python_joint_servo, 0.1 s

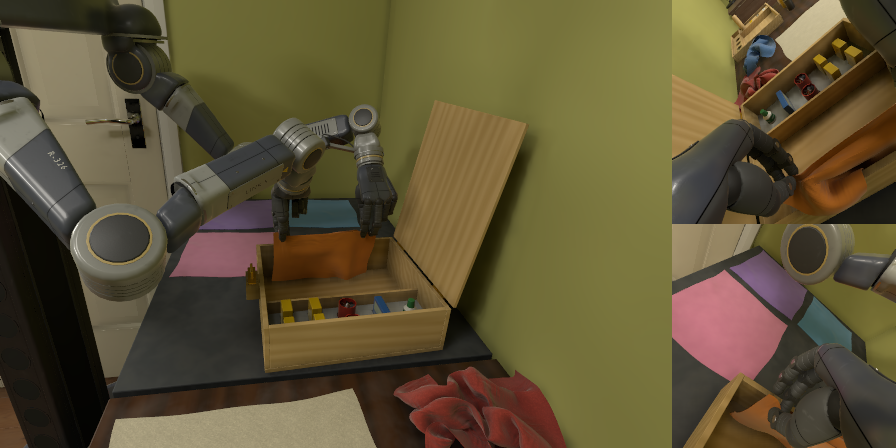R joints 14 56 -65 80 80 -81 -53, 429 56 126, 0 0 -100, -30 96 0, 5, tips 17 35 123, 23 64 124, 6 46 125, -10 43 56, -22 41 51. L joints 3 51 -4 57 38 -94 -65, 602 106 125, 0 0 -100, -30 96 0, 0, tips 16 -44 122, 24 -55 125, 5 -53 124, -10 -43 56, -22 -42 51. Torso joints 563. Base. Camera 579 -656 469, -5 91 -40, 100 8 5
right.servo_j([0.248, 0.980, -1.140, 1.395, 1.403, -1.422, -0.921])
right.gripper.move(0.005)
right.move_thumb(0.017, 0.035, 0.123)
right.move_index(0.023, 0.064, 0.124)
right.move_middle(0.006, 0.046, 0.125)
right.move_ring(-0.010, 0.043, 0.056)
right.move_little(-0.022, 0.041, 0.051)
left.servo_j([0.048, 0.894, -0.064, 1.003, 0.663, -1.648, -1.137])
left.gripper.move(0.000)
left.move_thumb(0.016, -0.044, 0.122)
left.move_index(0.024, -0.055, 0.125)
left.move_middle(0.005, -0.053, 0.124)
left.move_ring(-0.010, -0.043, 0.056)
left.move_little(-0.022, -0.042, 0.051)
torso.move(0.563)
base.move(0.000, 0.000, 0.000)

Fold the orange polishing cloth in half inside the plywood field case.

right.servo_j([0.288, 0.970, -1.165, 1.390, 1.413, -1.414, -0.959])
right.gripper.move(0.000)
right.move_thumb(0.016, 0.041, 0.122)
right.move_middle(0.006, 0.042, 0.123)
right.move_ring(-0.010, 0.042, 0.056)
right.move_little(-0.021, 0.041, 0.051)
left.servo_j([0.028, 0.891, -0.068, 0.973, 0.658, -1.609, -1.138])
left.move_thumb(0.018, -0.062, 0.114)
left.move_index(0.021, -0.043, 0.120)
left.move_middle(0.005, -0.044, 0.119)
left.move_ring(-0.010, -0.044, 0.056)
torso.move(0.564)
